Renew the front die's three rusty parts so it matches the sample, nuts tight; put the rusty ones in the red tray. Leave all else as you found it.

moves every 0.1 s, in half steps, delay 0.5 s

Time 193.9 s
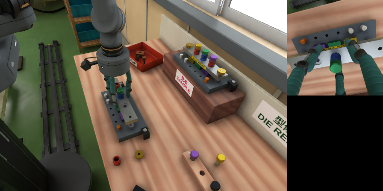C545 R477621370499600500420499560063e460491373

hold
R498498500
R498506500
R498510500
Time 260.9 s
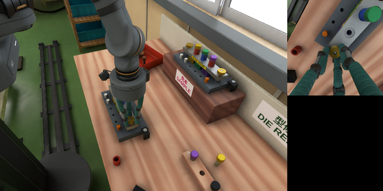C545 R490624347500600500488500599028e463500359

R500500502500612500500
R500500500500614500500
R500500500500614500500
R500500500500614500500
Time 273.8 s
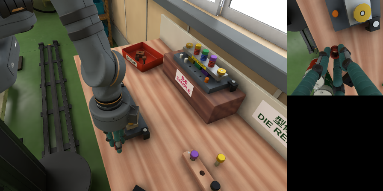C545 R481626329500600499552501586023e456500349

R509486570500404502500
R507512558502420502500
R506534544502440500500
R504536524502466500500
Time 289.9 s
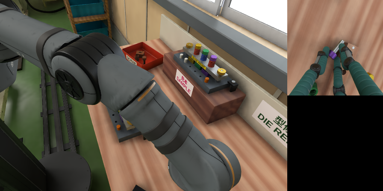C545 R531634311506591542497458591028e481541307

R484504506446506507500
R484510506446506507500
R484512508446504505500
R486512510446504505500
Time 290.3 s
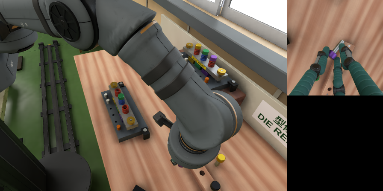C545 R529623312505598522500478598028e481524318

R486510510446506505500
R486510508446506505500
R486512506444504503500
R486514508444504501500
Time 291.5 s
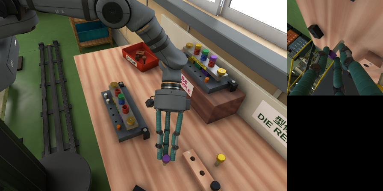C545 R519630317492561421506579560028e483541375

R500502500500500500518
hold
R500500500
hold
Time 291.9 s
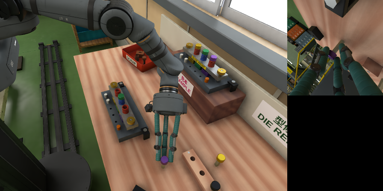C545 R518633317492555417507584554028e483551378

hold
hold
hold
hold
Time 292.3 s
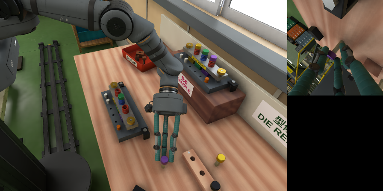C545 R518634317492555417507584554036e483551378

hold
R502494510
R502486520
R502480530
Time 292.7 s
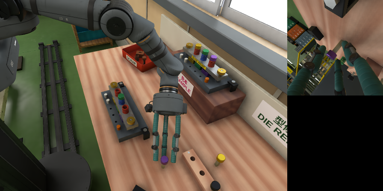C545 R518633317492555417507584554046e483551378

R502478534
R504482530
R502488520
hold
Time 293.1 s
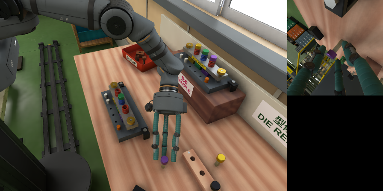C545 R519632318492555417507584554046e483551378

R500498502
hold
hold
R500498496508498502496
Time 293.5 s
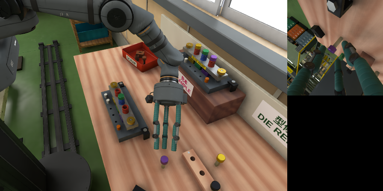C545 R519628325492555417507584554046e483547383

R500494492518494506500
R500490486532490510500
R498490482544486512500
R498488478550484513500
R498486480552480511500e485416424
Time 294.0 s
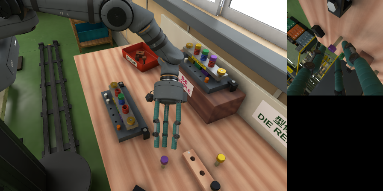C545 R519628325492555417507584554046e483547383

R498484480552478509500
R498484480552478509500
R500484478552476507500
R502488478552476503500
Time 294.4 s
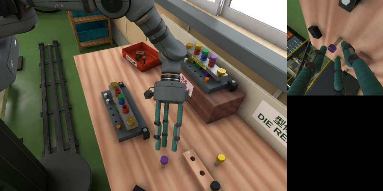C545 R519626323493571430497570571042e482533376

R500490480548476501500
R498494484542478498500
R498504490532484498500
R502512496518492498500
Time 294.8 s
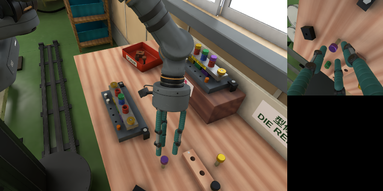C545 R518623319496591459480539590042e479516359

R502512500508498500500
R500504502
hold
hold
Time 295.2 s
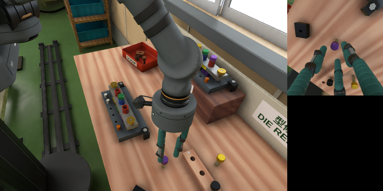C545 R518621315499600491464508593042e478509339

R496514498
R494528498
R496532498502500500500
R500524498
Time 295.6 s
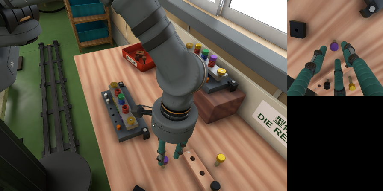C545 R518623314500600500461500592042e478510334

R500518498
R500512500500500500476
R500508500
R500504500
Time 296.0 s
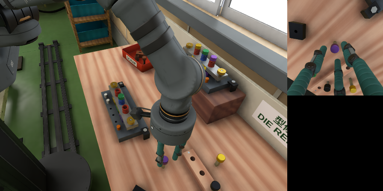C545 R518625314500600500461500592042e479512333

hold
hold
hold
hold
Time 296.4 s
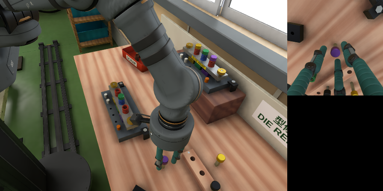C545 R518630314500600501461499592042e480515332

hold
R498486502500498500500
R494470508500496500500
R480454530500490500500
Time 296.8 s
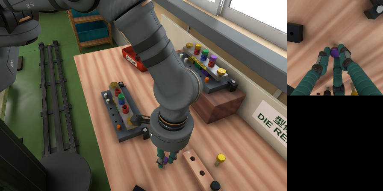C545 R517630314500600501461499592023e480515332

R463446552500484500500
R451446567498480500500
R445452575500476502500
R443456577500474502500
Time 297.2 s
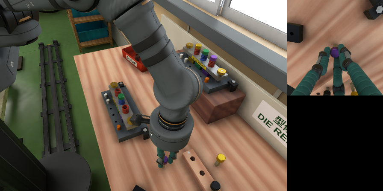C545 R517629314500600501460499592023e479514332

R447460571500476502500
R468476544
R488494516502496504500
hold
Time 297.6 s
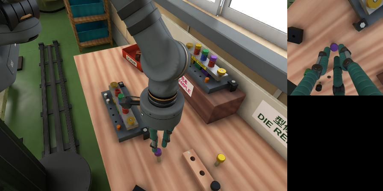C545 R511619323501600500451501587022e473502340

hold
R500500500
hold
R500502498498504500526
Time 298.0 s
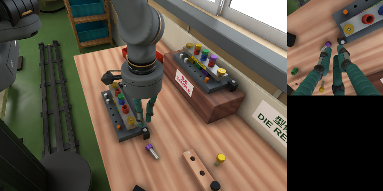C545 R500610337501600500438501579018e466491351

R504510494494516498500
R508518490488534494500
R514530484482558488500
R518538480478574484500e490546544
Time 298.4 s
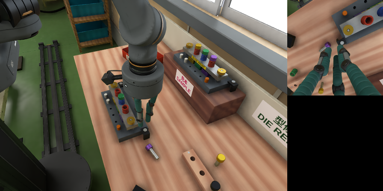C545 R501611337500600501438499579018e466491351

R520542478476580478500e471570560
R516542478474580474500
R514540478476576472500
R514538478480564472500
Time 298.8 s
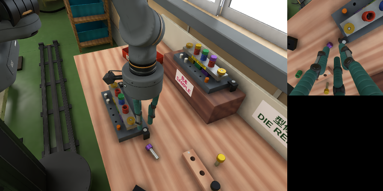C545 R501613336501600496449504586032e466493352

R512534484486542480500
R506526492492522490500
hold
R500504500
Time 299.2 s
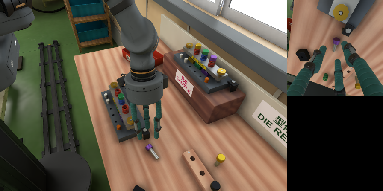C545 R505623331509596475511524596044e462509364

Re488506502
R500500500
hold
R500504500
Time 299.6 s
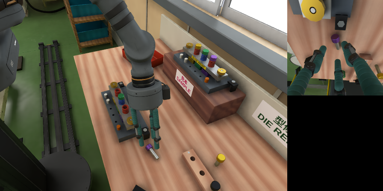C545 R507629328512593465539528588044e461517367

R502516500500498498500
R502530500
R502534500
R502528500
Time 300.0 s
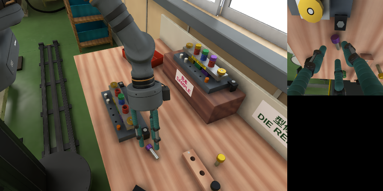C545 R507629328512593464540529587044e460518368

R502522500
R500514500500498500477
R500506500
R500504500
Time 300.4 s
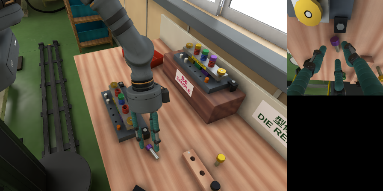C545 R508633328513592464539528588044e460521367

hold
hold
R500492500500496502500
R500486500496490506492
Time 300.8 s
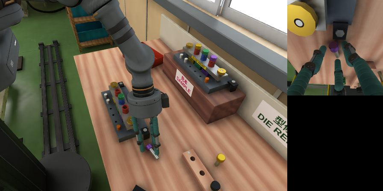C545 R508637328513592464539529588043e461525367

R502486498490478512500
R506488498484466520500
R506490498480458524500
R506494498480458526500
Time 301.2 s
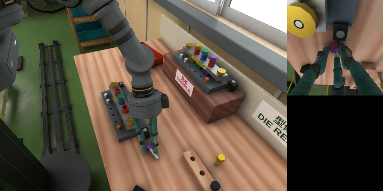C545 R508638328513592464538529588029e461525367

R504496498480458528500
R504494500480458530500
R504496500482458530500
R504496498482458532500
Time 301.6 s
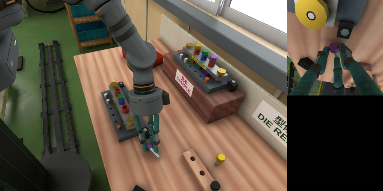C545 R508635328511591460521537590028e463524369

R504496498482460532500
R506494498484462534500
R506496498484462536500
R504496498484462536500
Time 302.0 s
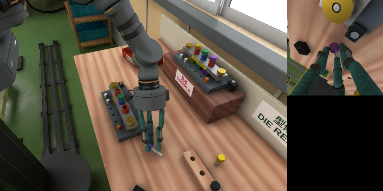C545 R509634328507586450484550585028e467525373

R504496500484464536500
R504496500486464538500
R506496498486466540500
R506496498486466540500
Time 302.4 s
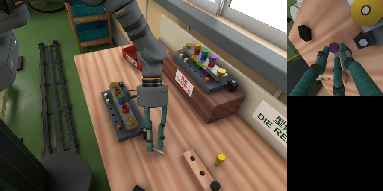C545 R511633327503580441447552567028e472527376

R504496500488468540500e512524514
R504496500488468542500
R504496500488468542500
R506498498488468542500
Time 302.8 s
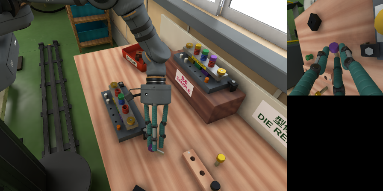C545 R511632327499574432419539543028e477531379

R506498498488470544500
R504498498488472544500
R504500500490474544500
R504500498490478542500
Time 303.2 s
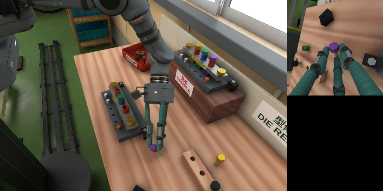C545 R513631327495566425403514519028e481536381

R504502500492484532500
R502508500496490520500
R500512500498494510500
R500516500
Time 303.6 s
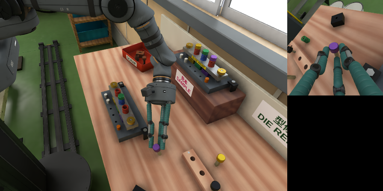C545 R514631326493557418402483496028e484541383

hold
R500504500
hold
hold
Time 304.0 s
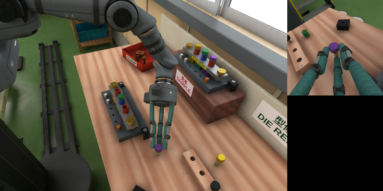C545 R514632326490550414410459486028e485548384

R500502500502500500518
hold
hold
hold
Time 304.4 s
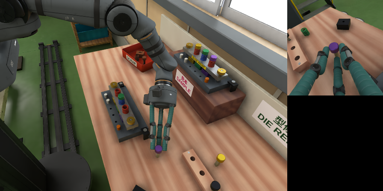C545 R514633326491549413411458486028e485551384

hold
hold
hold
hold
hold
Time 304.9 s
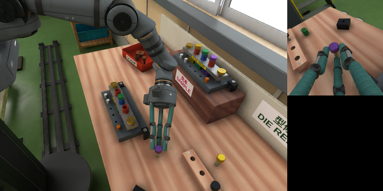C545 R514633326491549414410458485028e485550384

hold
R502494510
R502488520
R504482532
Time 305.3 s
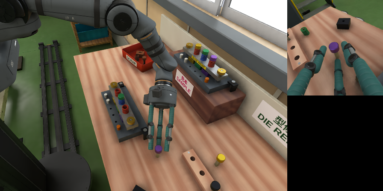C545 R514633326491550414411458485047e485550384

R504480536
R504482530
R502488520
hold
R500498502
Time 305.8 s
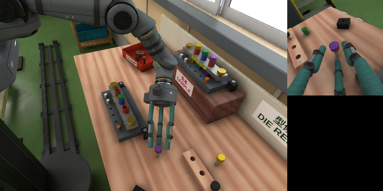C545 R515632328491550414410458485047e485549385

hold
R500500500
R500500500502500500496
R500498498506502496500
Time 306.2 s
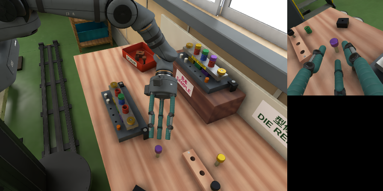C545 R515629335491550414411458485047e484547390

R500496494512504492500
R500494488524506486500
R498490484536510482500
R496486482542514480500
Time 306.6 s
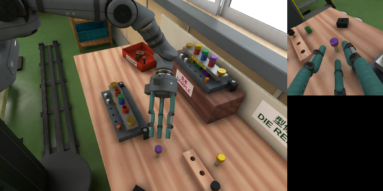C545 R515628335491550414411458485047e484547390

R498486482544518480500e483414436
R498488482544518482500
R498486482544518482500
R498486482544520484500
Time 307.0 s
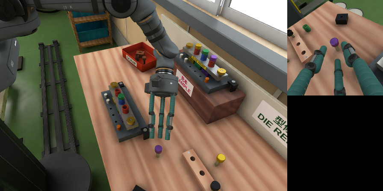C545 R515628333492561421407467483043e485539387

R500486480544522486500
R500488482546522488500
R500488482546520490500
R500492484542518492500
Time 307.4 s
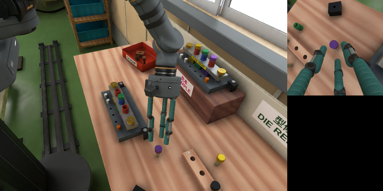C545 R514624329495586450401488489043e480516370

R500496486538518494500
R500506492526512496500
R500514498514504498500
R498512502506500500500
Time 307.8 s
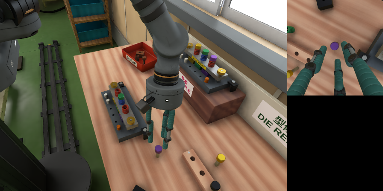C545 R514622326498597476400498501043e478507356

hold
hold
R498514498
R496528498
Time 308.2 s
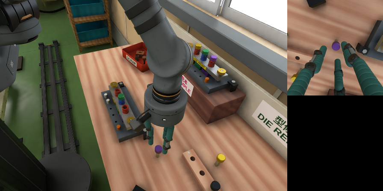C545 R514622323500600498401501512043e477504341

R496530498
R498524498
R500518500
R500514500500502500472
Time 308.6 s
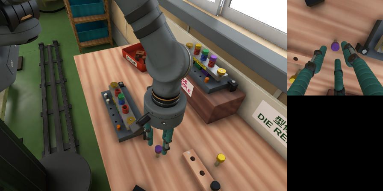C545 R514623323500600500401500512043e477505339

R500508500
R500504500
hold
hold
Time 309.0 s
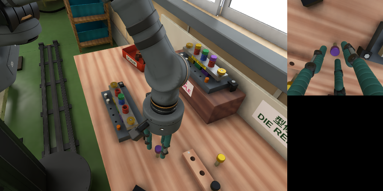C545 R513629323500600500401500512043e479509338

hold
R498484502
R494466508500502500500
R482446524500510500500
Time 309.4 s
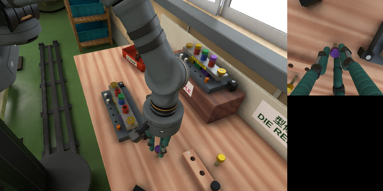C545 R514630323500600500401500513024e479510337

R464434546502518500500
R451434563500524502500
R443442571500528502500
R441448575500530502500
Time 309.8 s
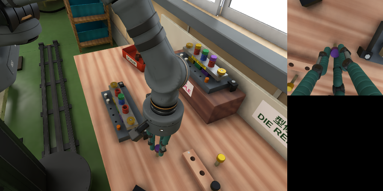C545 R513628323500600500401500513023e479510338

R439452577502532502500
R439454577502532504500
R439460577502532504500
R445480569500528502500
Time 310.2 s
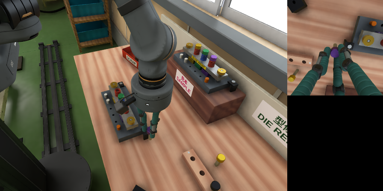C545 R505615333501600500404501527023e471497345

R453498560500524502500
R472514536502514502500
R490520514502506502500
R500516502
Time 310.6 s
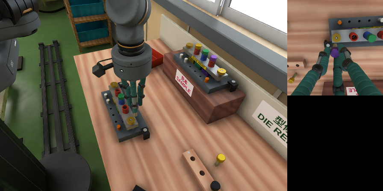C545 R493605350501600500412501548023e460485359

hold
hold
hold
hold
